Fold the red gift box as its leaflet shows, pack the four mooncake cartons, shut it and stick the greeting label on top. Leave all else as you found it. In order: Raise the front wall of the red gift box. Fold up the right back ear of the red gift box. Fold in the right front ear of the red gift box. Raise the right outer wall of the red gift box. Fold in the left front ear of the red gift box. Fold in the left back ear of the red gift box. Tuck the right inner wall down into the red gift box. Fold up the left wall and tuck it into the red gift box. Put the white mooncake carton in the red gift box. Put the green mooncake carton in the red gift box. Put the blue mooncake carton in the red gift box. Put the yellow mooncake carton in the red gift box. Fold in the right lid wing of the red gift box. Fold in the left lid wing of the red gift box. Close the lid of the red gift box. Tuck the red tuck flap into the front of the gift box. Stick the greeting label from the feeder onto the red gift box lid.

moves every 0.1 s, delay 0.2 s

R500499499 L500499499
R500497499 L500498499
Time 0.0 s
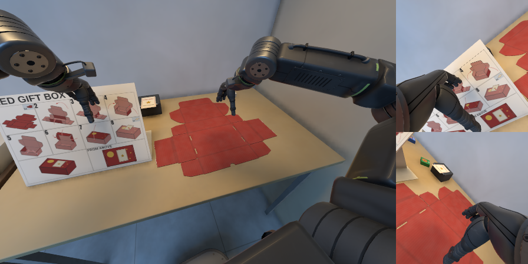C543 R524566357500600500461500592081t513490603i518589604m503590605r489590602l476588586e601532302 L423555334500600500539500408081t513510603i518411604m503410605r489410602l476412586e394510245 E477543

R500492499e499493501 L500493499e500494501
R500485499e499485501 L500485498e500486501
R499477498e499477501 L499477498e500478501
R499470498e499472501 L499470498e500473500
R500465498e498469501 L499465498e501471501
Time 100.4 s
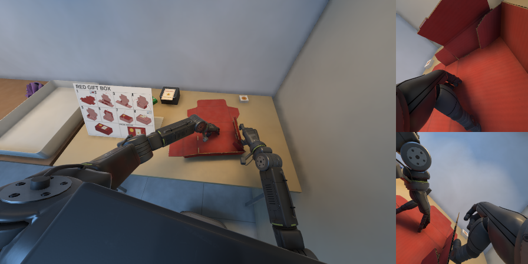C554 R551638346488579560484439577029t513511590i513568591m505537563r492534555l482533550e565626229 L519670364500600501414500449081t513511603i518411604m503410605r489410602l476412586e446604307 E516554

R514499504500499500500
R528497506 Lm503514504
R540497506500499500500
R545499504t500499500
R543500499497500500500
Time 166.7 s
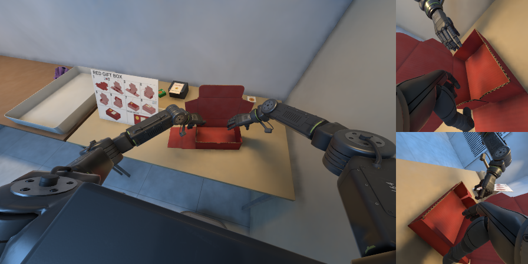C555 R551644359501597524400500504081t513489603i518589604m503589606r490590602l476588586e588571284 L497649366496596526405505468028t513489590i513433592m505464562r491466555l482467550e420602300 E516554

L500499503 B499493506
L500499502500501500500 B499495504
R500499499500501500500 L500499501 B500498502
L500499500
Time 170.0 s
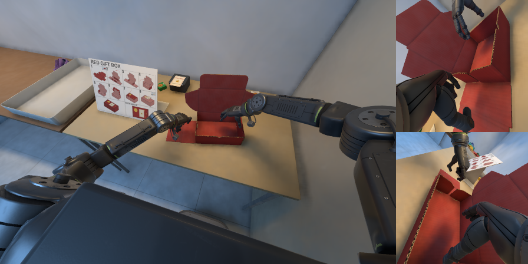C555 R540634361505600508413500549081t513489603i518589604m503589606r490590602l476588586e588557288 L480643361500597523429516431028t513489590i513433592m505464562r491466555l482467550e407604286 E516554

R481508502493522501500e474493511 L470511486499476494500
R484520502495518501500e477510509 L470511486499476494500
R489534500497513501500e483528505 L472513487499477494500
R494546499e488546500 L476521489499480495500
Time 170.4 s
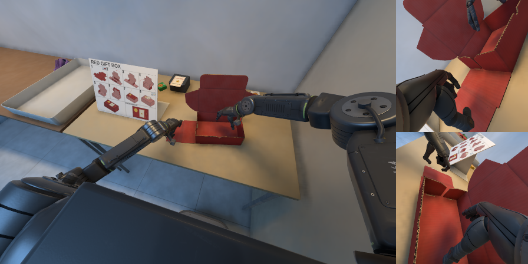C555 R533636362505600498430504571081t513489603i518589604m503589606r490590602l476588586e580552292 L469648356503598521455520413028t513489590i513433592m505464562r491466555l482467550e404607275 E516554

R498551499e490554494 L482527491499485496500
R501545498e491550493 L488523494500490498500
R502536497 L494513496500495499500
R503527496
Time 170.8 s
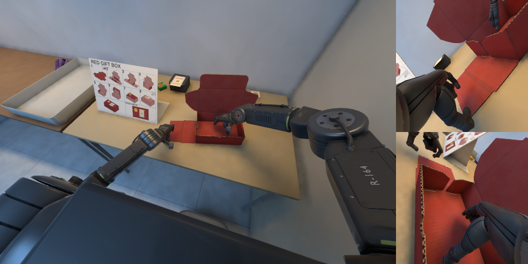C555 R530650362503600496436506577081t513489603i518589604m503589606r490590602l476588586e576563292 L462654353504598520476521405028t513489590i513433592m505464562r491466555l482467550e405611265 E516554

R503521496
R503517495m500501500
R502516496498500499500 L501501501
hold
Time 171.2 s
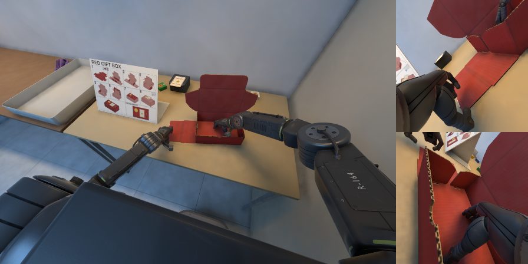C554 R531657363502600498437503577081t513489603i518589604m503590604r490590602l476588586e574573292 L461656353504598520479521405028t513489590i513433592m505464562r491466555l482467550e407613264 E516554

Rm500498503
Rm499498504
Rm499498505
hold
Rm499497505
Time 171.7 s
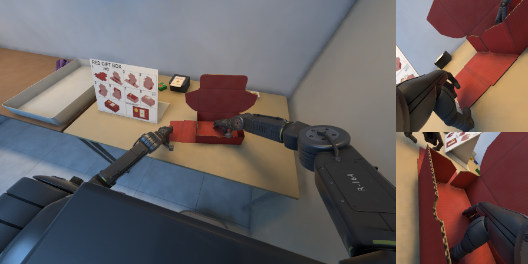C554 R531658363501600501437500577081t513489603i518589604m504591603r490590602l476588586e575574291 L461656354504598520478521405028t513489590i513433592m505464562r491466555l482467550e407613265 E516554

L500501504
L500502505
Rm499497504
hold
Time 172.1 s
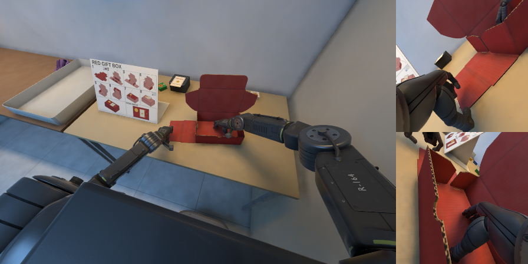C554 R531657364500600501437499577081t513489603i518589604m504590604r490590602l476588586e575574292 L461656354504598521478521405028t513489590i513433592m505464562r491466555l482467550e407613265 E516554

L501501502
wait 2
L500505502
L499510502499500500500
L499514502498500500500
Rm498498504 L499514503
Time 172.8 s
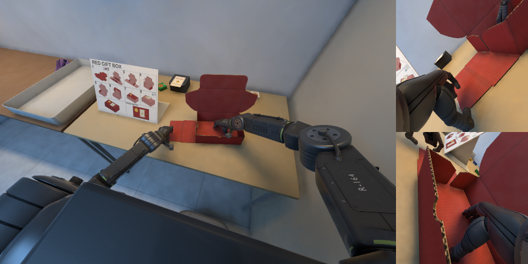C554 R531657364500600502437499577081t513489603i518589604m504590605r490590602l476588586e575574292 L461657355504598521478521405028t513489590i513433592m505464562r491466555l482467550e407613265 E516554

L500511506
L500506508
L500505510
Rm499497502 L500504512500500500500
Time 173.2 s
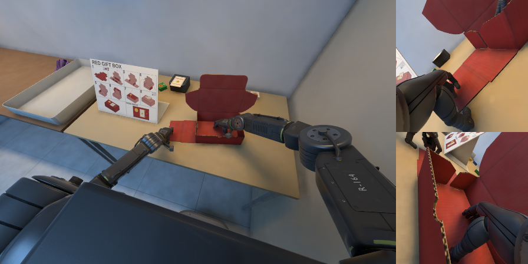C554 R531657364500600502437499577081t513489603i518589604m503590606r490590602l476588586e575574292 L461660355504598519478520404028t513489590i513433592m505464562r491466555l482467550e408614266 E516554

L500499509506500499500
L500493505513500497500
Rm499497502 L500487502519500496500
Rm499497502 L501483501521500495500
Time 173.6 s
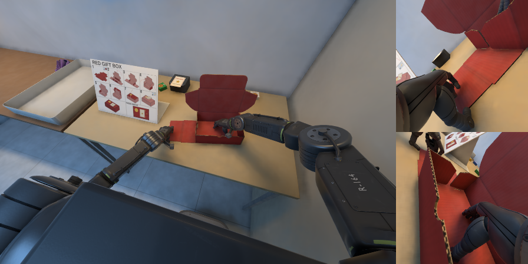C554 R531657364500600502437499577081t513489603i518589604m503590606r490590602l476588586e575574292 L460660357505598520478521405029t513489591i513433592m505464562r491466555l482467550e408614268 E516554

L502481501522500495500
L502481501522500495500t500498500
Rm499496503 L503482501521500496500
L503482501518500497500
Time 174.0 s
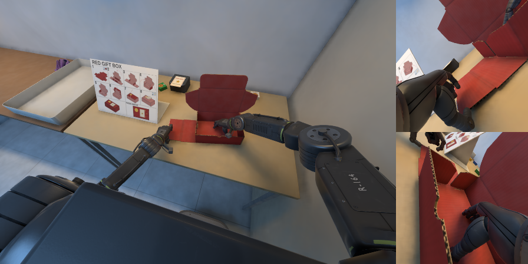C554 R531657364500600501437499577081t513490603i518589604m503591605r490590602l476588586e575574292 L461654358509591540480542411029t513490591i513433592m505464562r491466555l482467550e411617258 E516554

Rm500495503 L505482502512500498500t500498499
L507479504t499498499
Rm500494504 L512474505t500499500
Rm500493504 L517468505t500501500
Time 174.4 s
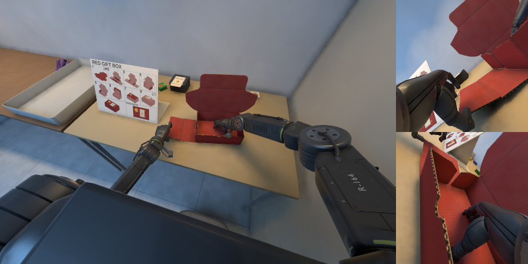C554 R531657364500600501437499577081t513490603i518589604m503592604r490590602l476588586e575574292 L462648358513580558482559422028t513489591i513433592m505464562r491466555l482467550e417620249 E516554

L524464504
Rm500493504 L529464503
Rm500492504 L533468502500500500500e513505516
L536471502e518507517
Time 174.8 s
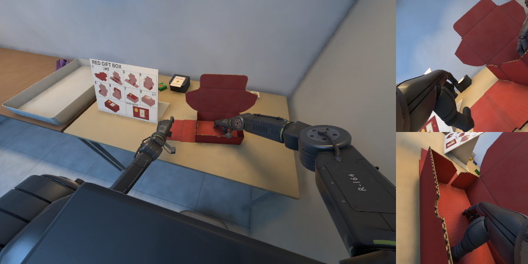C554 R531657364500600501437499577081t513490603i518589604m503592605r490590602l476588586e575574291 L467638359513579560482561423028t513489590i513433592m505464562r491466555l482467550e418620251 E516554

L539475501e524508516
Rm500492504 L541478501e529509515
Rm500491504 L544483500e534509513
L544487500e536509511
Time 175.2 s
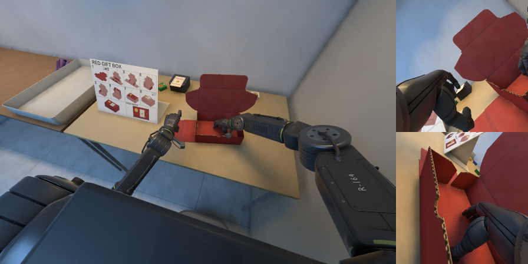C554 R531657364500600501437499577081t513489603i518589604m503591605r490590602l476588586e575574291 L478627359513579560482561423028t513489590i513433592m505464562r491466555l482467550e423622257 E516554

L542494500e535507509
L539500500e528505509
Rm500490503 L536507500e520502510
L532512501e513501511
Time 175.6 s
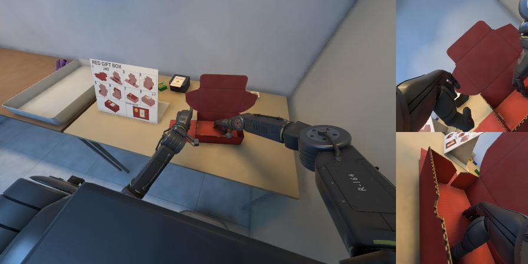C554 R531657364500600502437499577081t513489603i518589604m503591605r490590602l476588586e575574291 L492623358513579560482561423028t513489590i513433592m505464562r491466555l482467550e434625260 E516554

L522510501e507500509
L512507501
Rm500490504
hold
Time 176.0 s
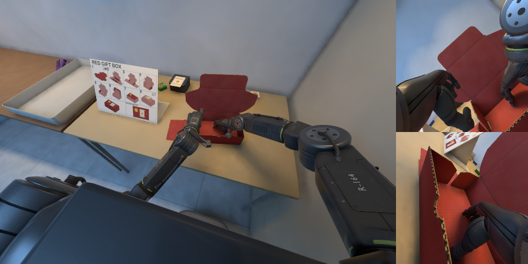C554 R531657364500600501437499577081t513489603i518589604m503591604r490590602l476588586e575574291 L502625357513579560482561423028t513489590i513433592m505464562r491466555l482467550e440626263 E516554

Rm500489504
hold
hold
hold
Rm500488504 L499502502
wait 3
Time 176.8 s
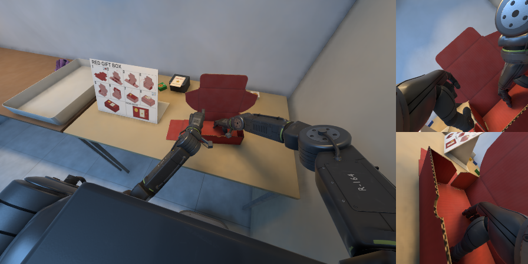C554 R531657364500600501437499577081t513489603i518589604m503591605r490590602l476588586e575574291 L503625357513579560482562423028t513489590i513433592m505464562r491466555l482467550e440626264 E516554

Rm500488505 L493492502498500500500
Rm500487505 L484486502495500501500
L470498502491500502500
L458517502487500503500
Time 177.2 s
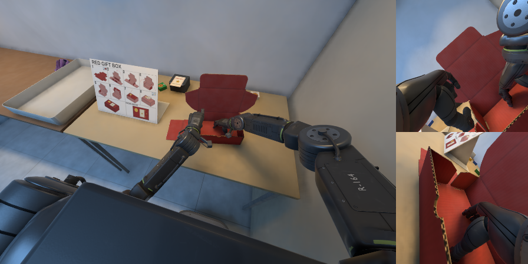C554 R531657364500600501437499577081t513489603i518589604m503591605r490590602l476588586e575574291 L502624357513579559482561423028t513489590i513433592m505464562r491466555l482467550e440626264 E516554

L449533502485500504500
L446539502484501504500e451485499
Rm500487503 L444542502483501504500e451482500
L444543502483500504500e453479501
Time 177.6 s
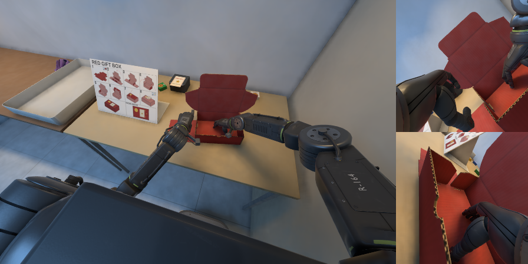C554 R531657364500600502437499577081t513489603i518589604m503590606r490590602l476588586e575574291 L489629357511587548480549415028t513489590i513433592m505464562r491466555l482467550e430623266 E516554

L444543502483500504500e456478502
L446543502483500504500
L456544501486500503500
L468543501490500502500
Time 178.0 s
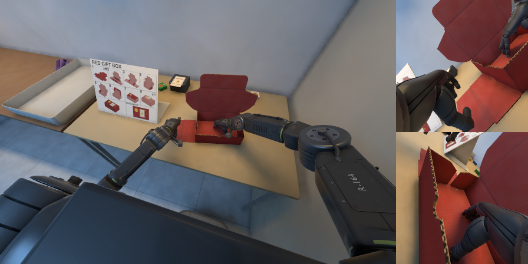C554 R531657364500600502437499577081t513489603i518589604m503590605r490590602l476588586e575574291 L471644357507595531478532408028t513489590i513433592m505464562r491466555l482467550e415617265 E516554

L482532501
L492518501497500501500
hold
L500503501
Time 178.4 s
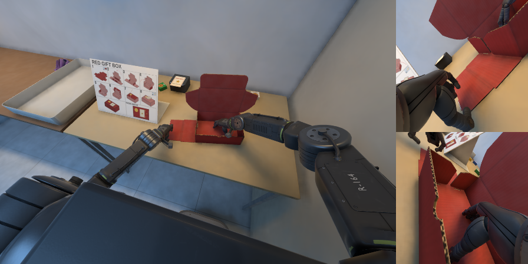C554 R531657364500600502437499577081t513489603i518589604m503590605r490590602l476588586e575574291 L460656356505598521477522405028t513489590i513433592m505464562r491466555l482467550e408613266 E516554

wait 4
L502500501
hold
hold
hold
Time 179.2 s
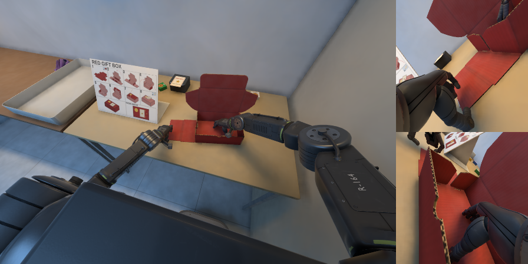C554 R531657364500600502437499577081t513489603i518589604m503590605r490590602l476588586e575574291 L460657356505598520477521405028t513489590i513433592m505464562r491466555l482467550e408613266 E516554

L501506501
L501510502499500500500
L501514502
L501514502498500501500
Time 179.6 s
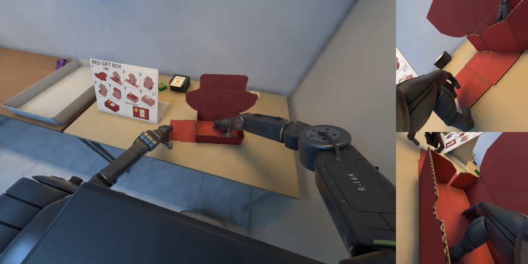C554 R531657364500600502437499577081t513489603i518589604m503590605r490590602l476588586e575574291 L460657356505598520477521405028t513489590i513433592m505464562r491466555l482467550e408613265 E516554

Rm501488503 L501511504
L501507507
L501507510
L500505511501500500500
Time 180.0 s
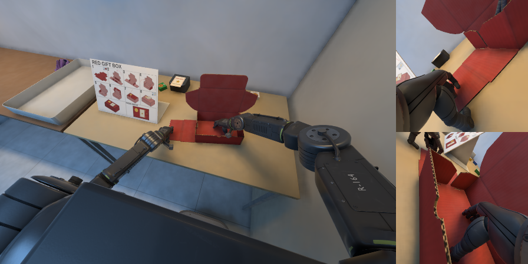C554 R531657364500600502437499577081t513489603i518589604m503591605r490590602l476588586e575574292 L460660357504598519477519405028t513489590i513433592m505464562r491466555l482467550e409614266 E516554

Rm501486504 L500500508506500498500
L500494504513500496500
Rm501486504 L500488502518500495500
Rm501486504 L501483501521500495500t500499500
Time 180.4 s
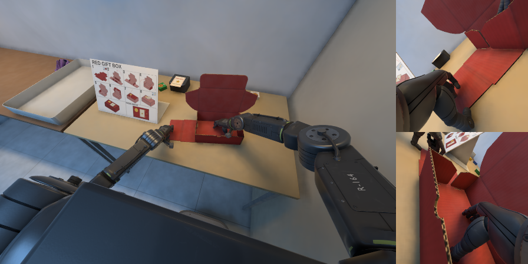C554 R531657364500600501437499578081t513489603i518589604m503591605r490590602l476588586e575574292 L460660359505598521477522405029t513490591i513433592m505464562r491466555l482467550e410614268 E516554

Rm501486504 L502481500522500495500
L503481500522500495500t500498500
Rm501485504 L503481501521500495500
L504481501519500496500t500497499
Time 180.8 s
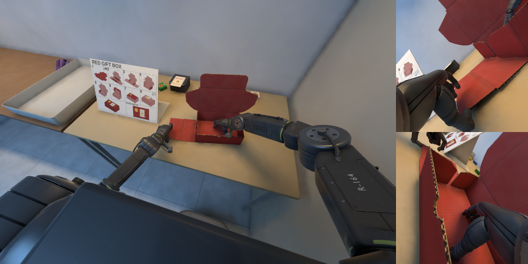C554 R531657364500600501437499578081t513489603i518589604m503591605r490590602l476588586e575574291 L461654359510590542479543412030t513491591i513433592m505464562r491466555l482467550e412617259 E516554

L505481502514500497500
L508479503
Rm502484504 L513473505t500497499
L518467506
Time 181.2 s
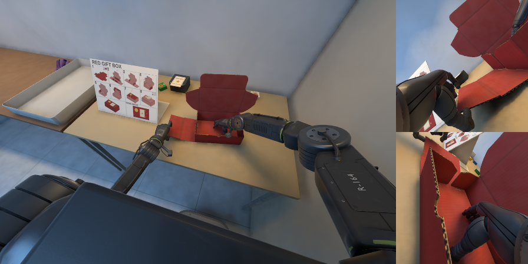C554 R531657364500600501437499578081t513489603i518589604m503591605r490590602l476588586e575574291 L462647359514580558481560422029t513490591i513433592m505464562r491466555l482467550e418620250 E516554

Rm502483504 L525463505
Rm502482504 L529463504
L534466503e513505517
Rm502481504 L537469502
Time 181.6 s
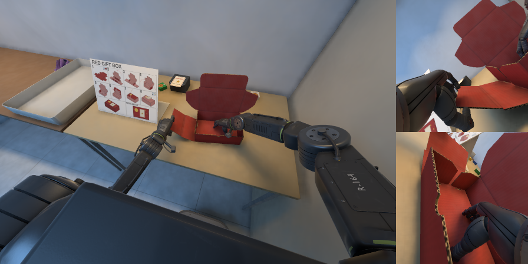C554 R531657364500600501437499578081t513489603i518589604m503592605r490590602l476588586e575574291 L467637360514579560481561423027t512488590i513433592m505464562r491466555l482467550e419621251 E516554

L540473500t501500500
Rm502481504 L542477500
L544482499t502501500
Rm502480504 L545486498
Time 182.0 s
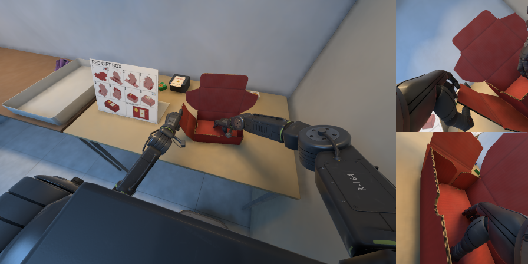C554 R531657364500600502437499578081t513489603i518589604m503591605r490590602l476588586e575574291 L479627360514579560481561423027t512487590i513433592m505464562r491466555l482467550e424623256 E516554

L544493498t501501500e530505511
L540499498t501501500e522503513
Rm502479504 L536507499e515501513
L532511499e511500511
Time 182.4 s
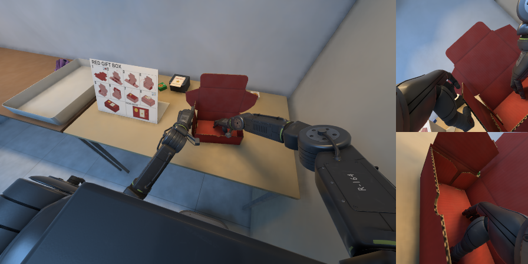C554 R531657364500600502437499578081t513489603i518589604m503591605r490590602l476588586e575574291 L493623359514579560481562423027t513488590i513433592m505464562r491466555l482467550e435626260 E516554

L523510500t500501500e507500508
Rm502479503 L513507500e503500505
Rm502479503 Lt501501500
Rm502478503
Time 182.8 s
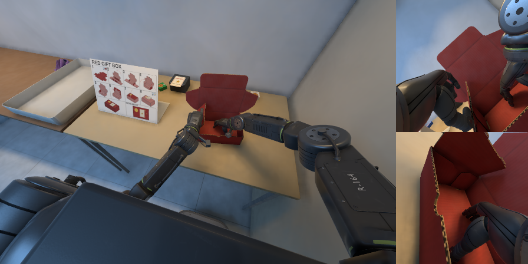C554 R531657364500600502437499578081t513489603i518589604m503591605r490590602l476588586e575574291 L502625358514579560481562423028t512489590i513433592m505464562r491466555l482467550e440626263 E516554

hold
Lt503501500
L501502502496500501500
L501503504490501503500
L502504505483501504500
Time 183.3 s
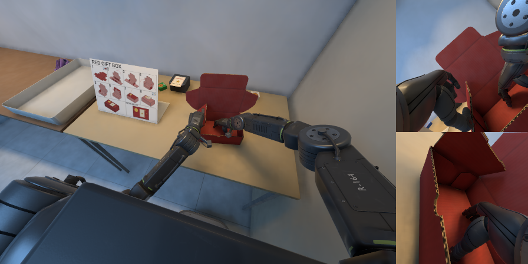C554 R531657364500600502437499578081t513489603i518589604m503591605r490590602l476588586e575574291 L503625358514579560481561423028t512489590i513433592m505464562r491466555l482467550e440626264 E516554

L502505505479502505500
Rm502478503 L503506505478502506500
L503506505478503506500
L503505505477503506500
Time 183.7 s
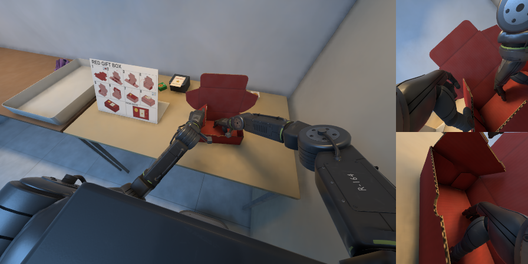C554 R531657364500600502437499578081t513489603i518589604m503591605r490590602l476588586e575574291 L503627359512587547478549415028t513489591i513433592m505464562r491466555l482467550e440624270 E516554

Rm502477502 L502505505477503506500
L502504504481502505500
L502503502488501504500
hold
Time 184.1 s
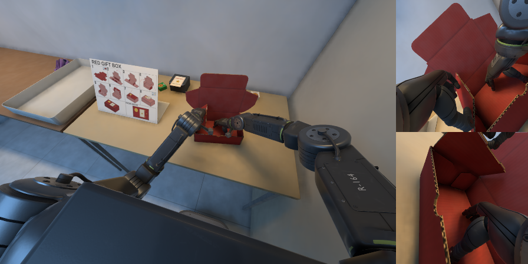C554 R531657364500600502437499578081t513489603i518589604m503590605r490590602l476588586e575574291 L504629359507597524473525407029t514489591i513433592m505464562r491466555l482467550e444622280 E516554

Lt499500500
hold
Rm502477503 L500501501i500499500
hold
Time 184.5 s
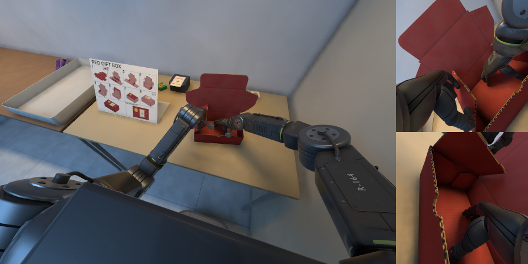C554 R531657364500600502437499578081t513489603i518589604m503590605r490590602l476588586e575574291 L504629359504599513471514405029t514489591i513433591m505464562r491466555l482467550e446620284 E516554

Lt500501503i500497504m500500504r500500501
Lt502506509i499491511m499497517r500502510l501502505
Lt500513513i501483513m498480536r499494532l501500521
Rm502477504 Lt498517510i503483509m498454538r498463545l498480538
Lt497514504i504491503m499455525r498448536l492451533
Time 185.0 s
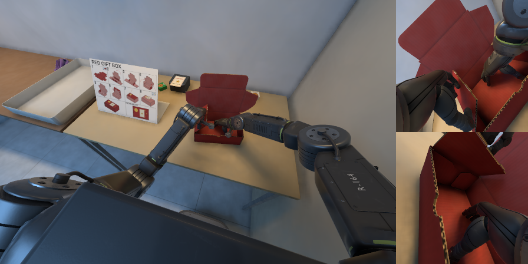C554 R531657364500600502437499578081t513489603i518589604m503590605r490590602l476588586e575574291 L504629359504599514471514405032t514491594i512429596m505464568r491467558l482468551e446620284 E516554

Lt499508500i503496500r499455515l493447515
Lt500504499i503497499m500486499r501479501l497466499
Li503497499m500492499r500488498l500485494
Rm502476503 Li504497499
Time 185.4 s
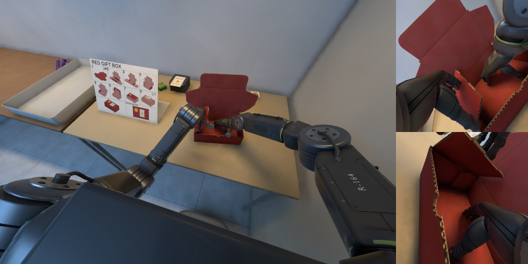C554 R531657364500600502437499578081t513489603i518589604m503590605r490590602l476588586e575574291 L504629359504599514472514405080t512509604i514413605m503419606r489422604l476427592e446620284 E516554

L501501501500502500500t500498501i503505501m500504500r500501499l500501501
L500502501501508502500t500492501i502509501m500511500r500510500l501507504
L500503502501515504500t500489501i501510501m500512500r500511500
L499504502502520505500t500489501i501509501m500505500r500504500
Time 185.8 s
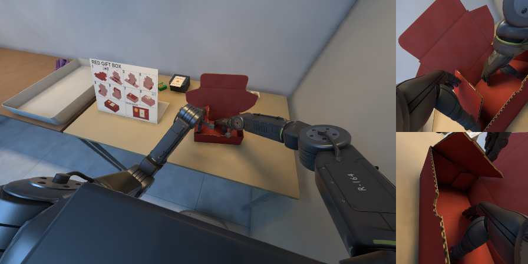C554 R531657364500600502437499578081t513489603i518589604m504590605r490590602l476588586e575574291 L504629359504599514471514405081t512510603i516411604m503412605r490412602l476413586e446620284 E516554

L498504503502523506500t500496501i501504501r500504500l500503501
L498504503503524506500t500496501i501508501m500502500r500502500
L498504503504524506500t501485501i500514501m500507500
Rm501476502 L498505503504523507500t502469498i500521499m500511499
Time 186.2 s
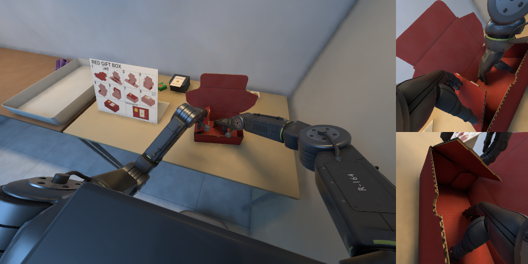C554 R531657364500600502437499578081t513489603i518589604m504590605r490590602l476588586e575574291 L503630360501599515453514413064t512498606i517420605m503422605r490422602l478422591e441618286 E516554

L499506502505523507500t502469496i500518499m500510499
L499507502505523507500t501478493
L499506503505523507500t499523499i501484500m500492501
L499508503506523507500i502478500
